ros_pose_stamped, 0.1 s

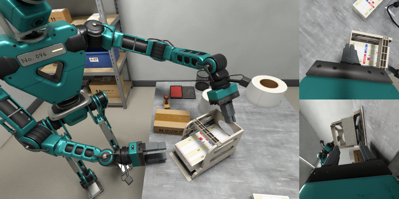R 531 183 61, 56 83 0, 0 0 -100, 61. L 639 417 150, 56 -12 -82, -20 -98 0, 3. Camera 787 -33 613, -62 44 -65, 63 77 -8
right_pose: {position: {x: 0.5311, y: 0.1831, z: 0.0605}, orientation: {x: -0.675, y: 0.207, z: -0.207, w: 0.677}}
right_gripper: {position: 0.0610}
left_pose: {position: {x: 0.6391, y: 0.4173, z: 0.1503}, orientation: {x: 0.950, y: -0.096, z: 0.296, w: 0.031}}
left_gripper: {position: 0.0028}

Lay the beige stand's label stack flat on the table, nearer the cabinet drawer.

right_pose: {position: {x: 0.5309, y: 0.1830, z: 0.0607}, orientation: {x: -0.675, y: 0.207, z: -0.207, w: 0.678}}
left_pose: {position: {x: 0.6528, y: 0.4072, z: 0.1523}, orientation: {x: 0.940, y: -0.166, z: 0.293, w: 0.053}}
left_gripper: {position: 0.0000}
